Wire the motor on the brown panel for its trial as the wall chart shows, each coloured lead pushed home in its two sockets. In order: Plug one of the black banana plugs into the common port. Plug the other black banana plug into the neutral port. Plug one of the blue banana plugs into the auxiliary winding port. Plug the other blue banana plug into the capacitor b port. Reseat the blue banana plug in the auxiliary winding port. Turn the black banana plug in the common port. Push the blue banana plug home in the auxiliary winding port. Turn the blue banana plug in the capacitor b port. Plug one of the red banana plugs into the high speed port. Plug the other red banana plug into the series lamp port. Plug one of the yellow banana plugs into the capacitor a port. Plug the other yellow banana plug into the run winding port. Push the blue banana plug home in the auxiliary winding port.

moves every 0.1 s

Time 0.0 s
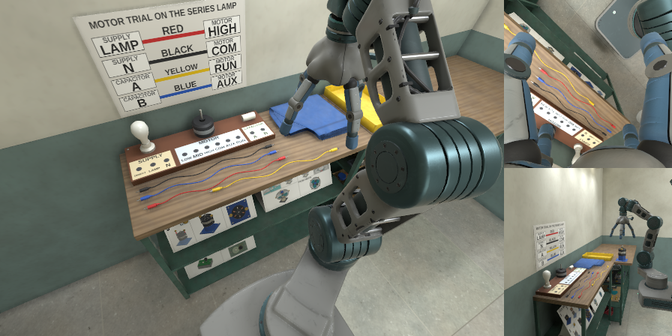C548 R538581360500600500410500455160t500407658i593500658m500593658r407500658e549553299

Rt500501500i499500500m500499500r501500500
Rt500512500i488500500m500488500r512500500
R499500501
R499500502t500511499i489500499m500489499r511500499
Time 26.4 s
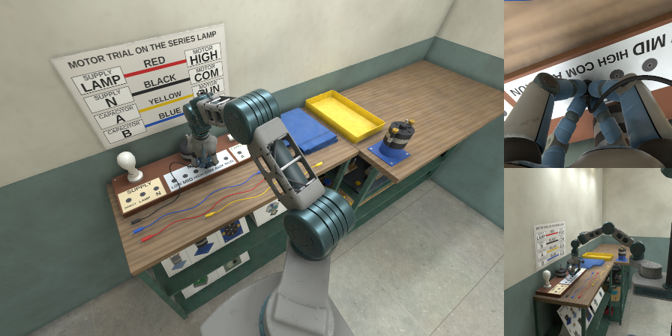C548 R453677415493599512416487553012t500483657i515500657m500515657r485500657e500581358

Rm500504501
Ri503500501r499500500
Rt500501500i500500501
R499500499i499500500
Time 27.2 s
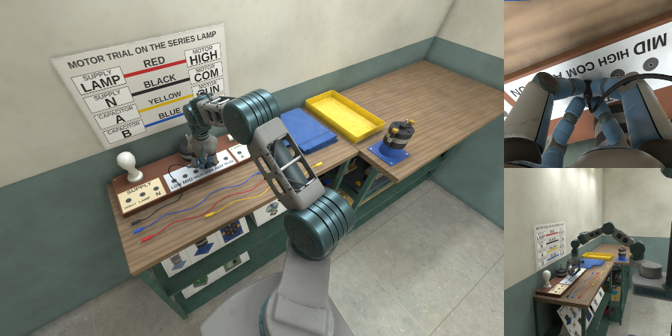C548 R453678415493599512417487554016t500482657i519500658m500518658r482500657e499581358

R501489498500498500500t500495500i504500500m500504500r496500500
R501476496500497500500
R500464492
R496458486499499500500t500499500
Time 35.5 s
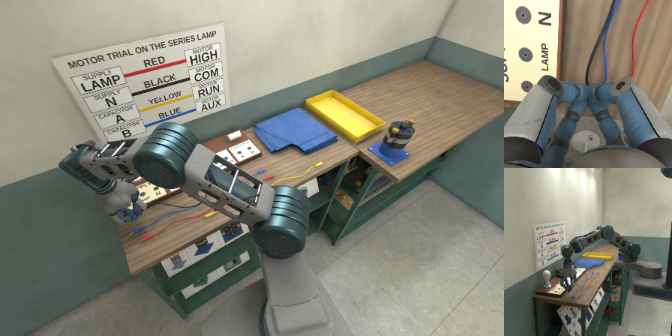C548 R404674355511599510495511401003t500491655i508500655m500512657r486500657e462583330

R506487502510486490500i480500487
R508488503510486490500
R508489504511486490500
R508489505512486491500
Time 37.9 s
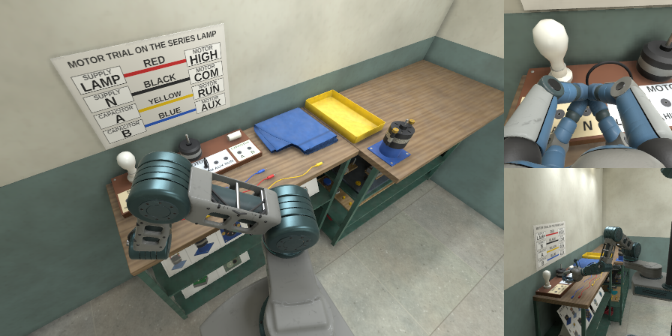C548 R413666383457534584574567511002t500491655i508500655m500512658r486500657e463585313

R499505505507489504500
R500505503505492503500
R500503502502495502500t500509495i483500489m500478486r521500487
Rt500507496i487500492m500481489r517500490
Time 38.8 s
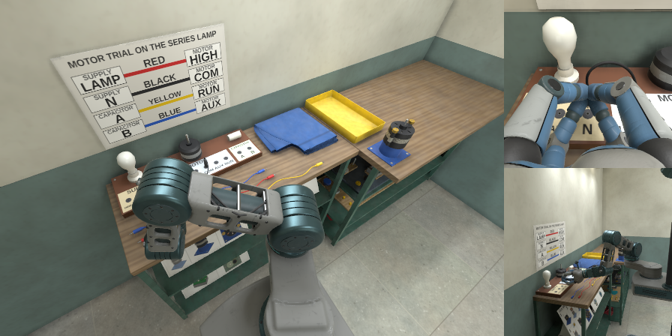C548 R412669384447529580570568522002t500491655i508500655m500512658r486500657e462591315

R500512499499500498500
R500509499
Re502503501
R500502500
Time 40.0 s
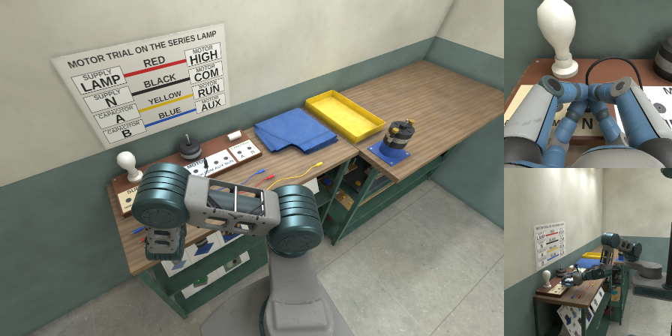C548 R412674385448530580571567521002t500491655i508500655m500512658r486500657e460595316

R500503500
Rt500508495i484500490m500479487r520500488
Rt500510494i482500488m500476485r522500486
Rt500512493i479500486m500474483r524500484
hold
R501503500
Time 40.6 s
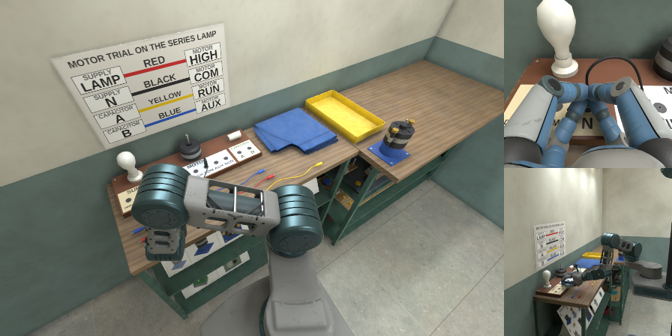C548 R412674385448530580571567521002t500491655i508500655m500512658r486500657e460595316

R501504500
R501506500
R501506500499500499500
R501504500
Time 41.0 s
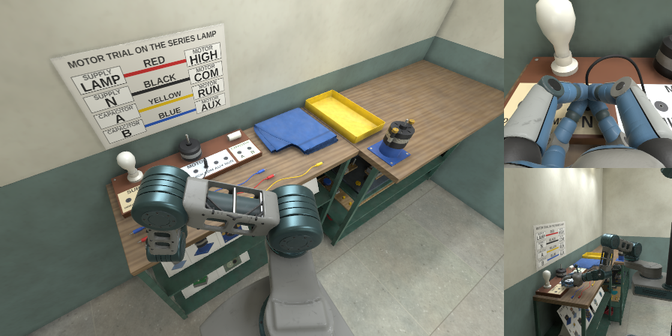C548 R412675385447530580571567521002t500491655i508500655m500512658r486500657e459597316

R501504500
hold
R501504500
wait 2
R501502500
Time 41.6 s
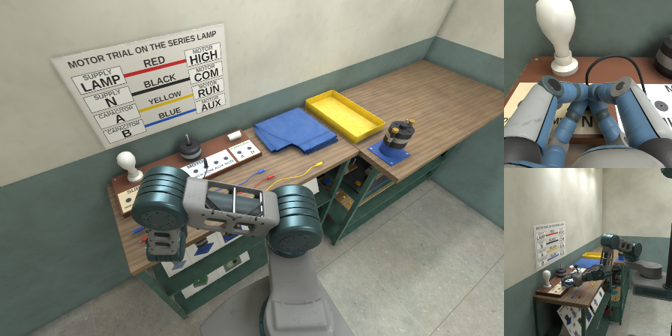C548 R412676385447530580571567521002t500491655i508500655m500512658r486500657e459597316

R501500500t500511493i480500487r524500485
Rt500506496i487500491m500481488r518500489
Rt500497500i500500498m500495495r505500496
Rt500491502i510500502m500506499r496500500
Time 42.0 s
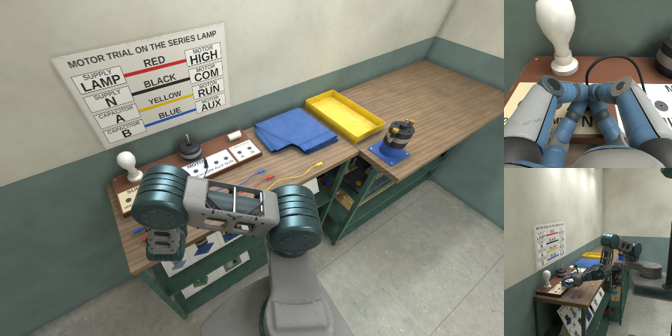C548 R412675385447531579571567521003t500490654i508500655m500513657r486500657e460596316

Rt500489503i512500503m500507500r494500501
Rt500492503i509500503
R499500500499501500500t500493501i508500501m500507501r492500501
R498499500497508499500e499495497
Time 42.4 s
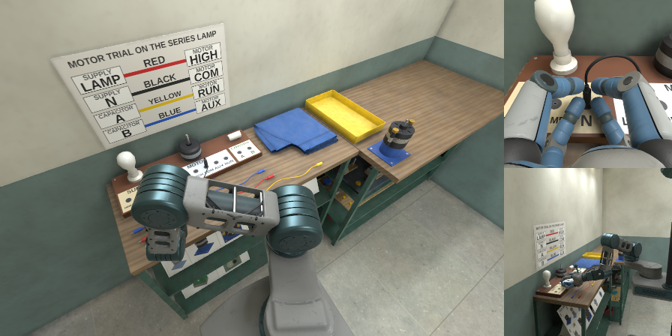C548 R412676385448531579571567520021t500479657i520500657m500520657r480500657e460596316

R497499500495516497500i504500500m500504500
R495499499491524496500
R494499499487529497500
R495499499484531498500
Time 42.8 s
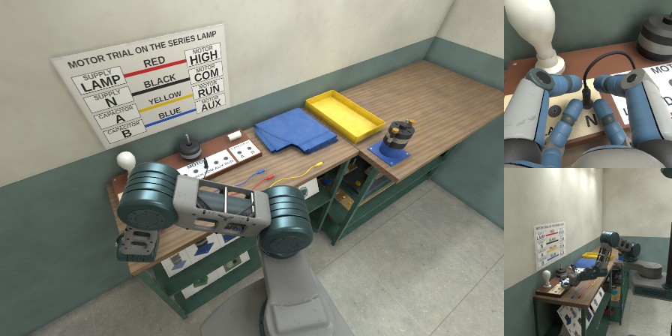C548 R411676385476543587575565489028t500476657i523500657m500524657r476500657e455592314

R496498500483531500500
R496498501482529502500
R496498502482528504500
R497498504481527506500
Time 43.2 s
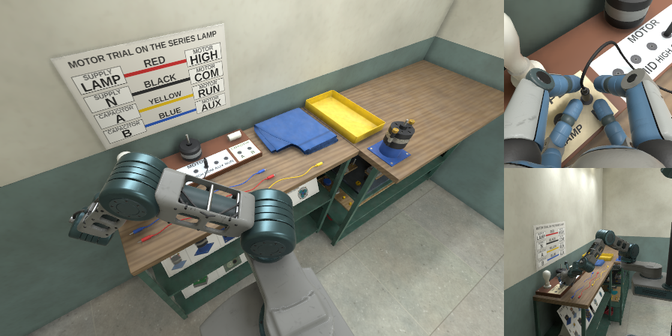C548 R410676385510564576559557444028t500476657i524500657m500524657r476500657e448589318

R498499504481525508500e497500521
R500498504481523511500e506498524
R501498504481523513500e512496526
R501498504481521516500e520494530
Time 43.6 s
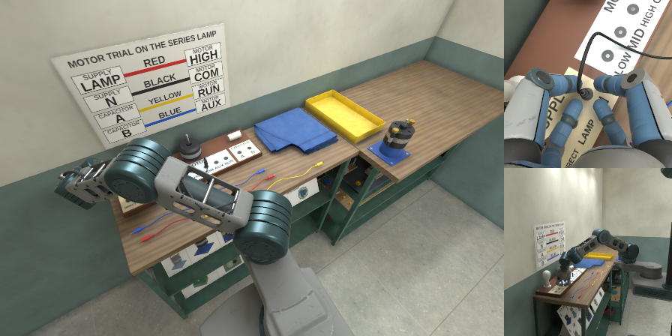C548 R410676386521585549526543414028t500476657i524500657m500524657r476500657e449589327

R501499505481520518500
R503499505482519520500
R504499504483517521500
R504499502486513520500
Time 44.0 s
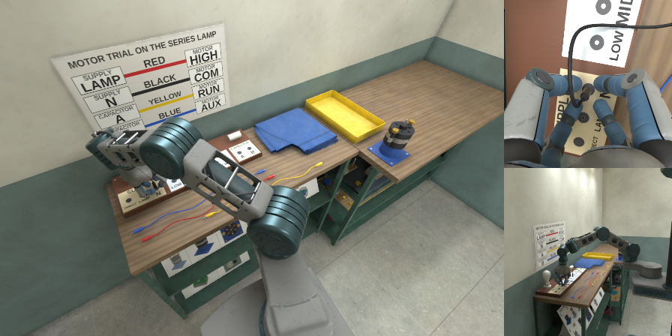C548 R410676386506597522492522403028t500476657i524500657m500524657r476500657e463586340

R504499501489510517500
R501500500493506511500
R500501499
hold
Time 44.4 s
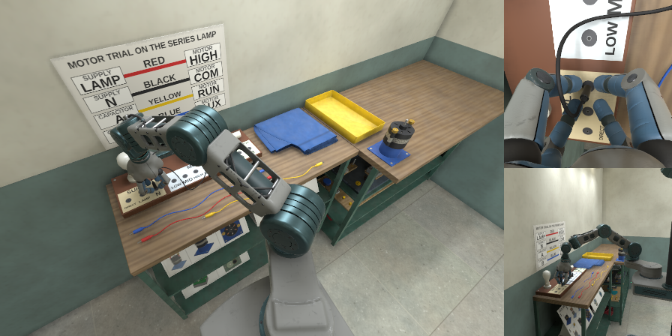C548 R411676386492599512480510403028t500476657i524500657m500524657r476500657e473583345

hold
Rt500504500i495500500m500495500r505500500
hold
Rt500505500i495500500m500495500r505500500
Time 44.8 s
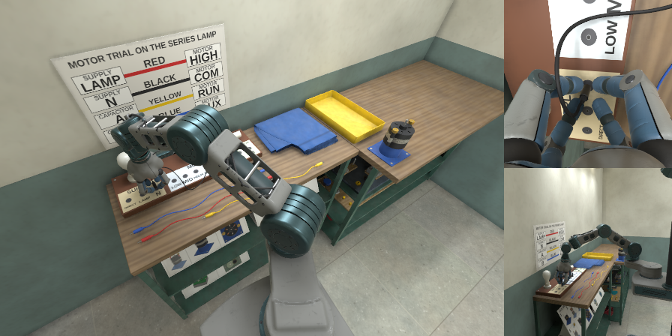C548 R411676386492599511480510403022t500479657i520500658m500521657r479500657e473583345

Rt500505500i495500500m500495500r505500500
Rt500505500i495500500m500495500r505500500
Rt500505500i495500500m500495500r505500500
Rt500499500i495500500m500495500r500500499
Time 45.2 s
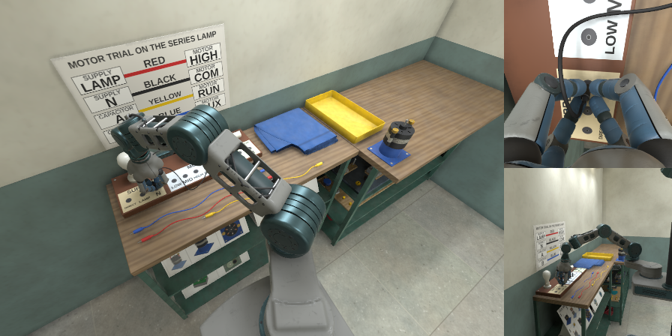C548 R411676386492599511480510403011t500484658i515500658m500515657r484500658e473583345

Rt500499500i495500500m500495500r499500500
Ri495500500m500495500
Ri494500500m500499500
Rt500505498i493500496m500493496r507500497
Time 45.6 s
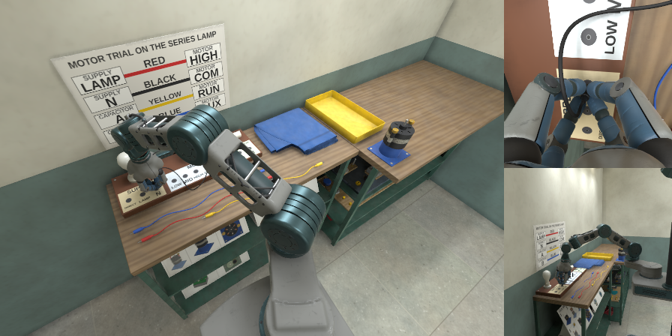C548 R411676386492599511480510403009t500483658i511500659m500512658r482500658e473583345

Rt500513493i482500488m500481488r520500489
Rt500519489i472500479m500471480r530500481
Ri473500480m500473481
R500499500500502500500t500513493i480500487m500479487r523500487
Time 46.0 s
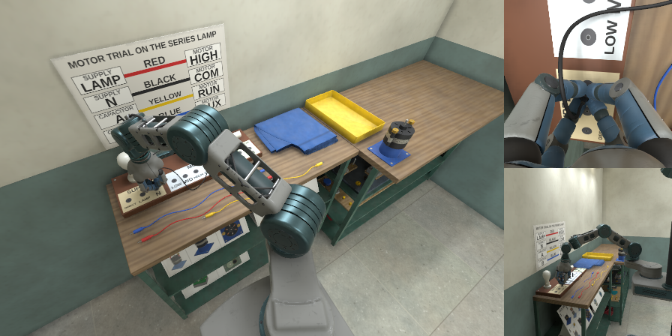C548 R411676386492599511480510403005t500486656i508500657m500509657r484500657e473583345

R500499500499514502500r523500486
R500499500498528504500
R500499501497539505500t500514492i479500486m500478486r525500485
R500500500497545505500t500517490i475500482m500475482r527500482
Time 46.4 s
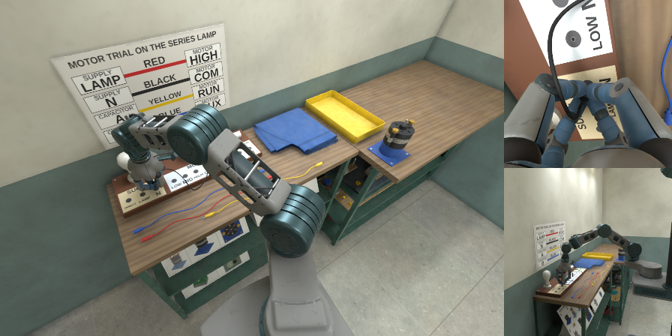C548 R410676386491599512446505416005t500486656i508500657m500510657r484500657e473583345

R500502500497547505500t500518489i473500480m500472480r530500480e500503499
R501504500497546505500t500519488i471500478m500471478r531500478
R501506501496542505500r531500479
R501508501497536504500i472500479m500471479
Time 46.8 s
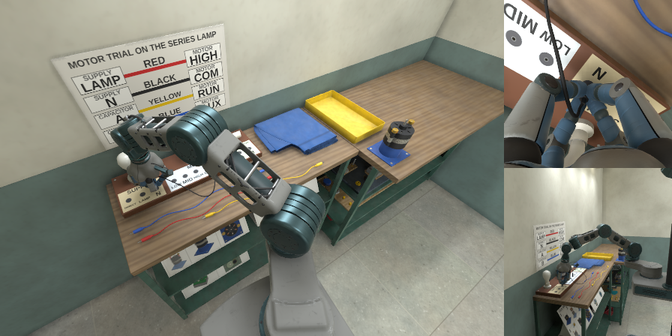C548 R410676387492599512406496466004t500486656i508500656m500509656r484500657e473583345

R501510500498521502500
R502511500
R502511501499501499500
hold
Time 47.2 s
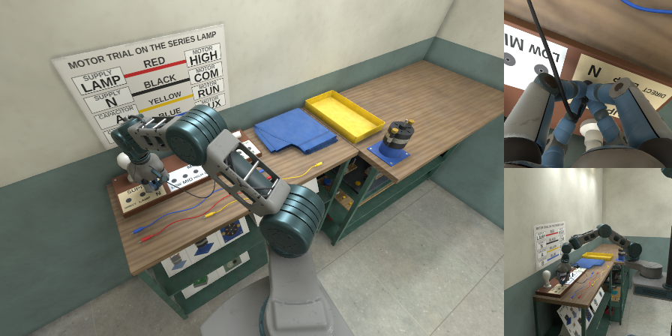C548 R410676387491599513401493485004t500486655i508500656m500509656r484500657e472583346

hold
R502512500
R502514500
hold
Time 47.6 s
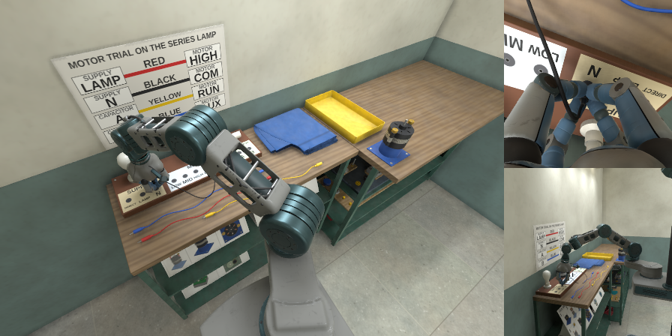C548 R410677387491599513401493485004t500486655i508500656m500509656r484500657e472583346

hold
hold
R502514501
R502515501
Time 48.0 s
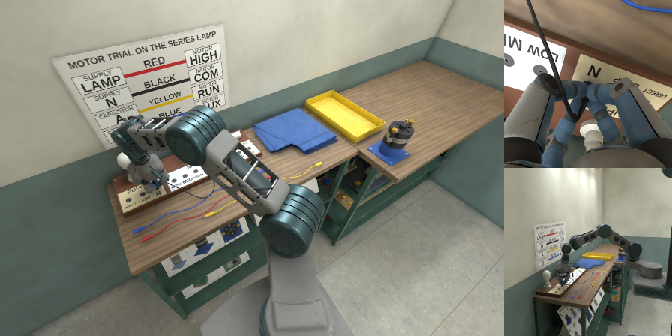C548 R409677387491599513401493485004t500486655i508500656m500509656r484500657e472584346

hold
hold
hold
R503506501
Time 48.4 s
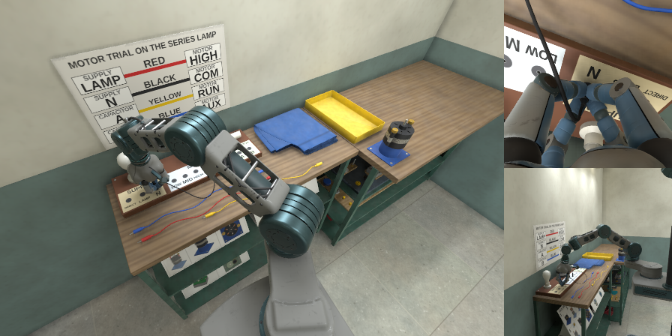C548 R409678387492599513401493485004t500487655i508500656m500509656r484500657e472584346

R503502501t500514492i478500485m500477485r524500485
R503501501t500505498i492500496m500492496r509500496
Rt500499500i501500500m500501500r499500500
Rt500498500i502500500m500502500r498500500
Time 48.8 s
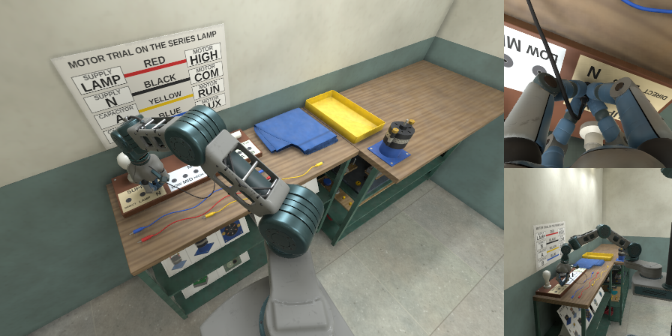C548 R410677386492599512401494485008t500485656i510500657m500512657r482500658e472584345

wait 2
Rt500501500m500499499
Rt500503500i499500499m500498499
Rm500497498
hold
